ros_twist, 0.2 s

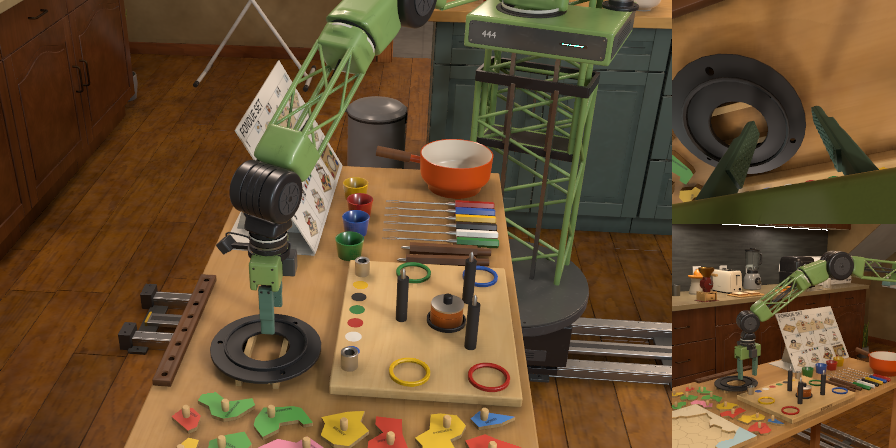R 1133 -131 35, 0 0 -100, -94 -35 0, 70. Base. Camera 2158 504 885, -78 -39 -49, -45 89 0

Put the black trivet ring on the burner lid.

twist: {linear: {x: 0.000, y: 0.000, z: -0.061}, angular: {x: 0.00, y: 0.00, z: 0.00}}
gripper: {position: 0.070}
cmd_vel: {linear: {x: 0.000, y: 0.000}, angular: {z: 0.00}}
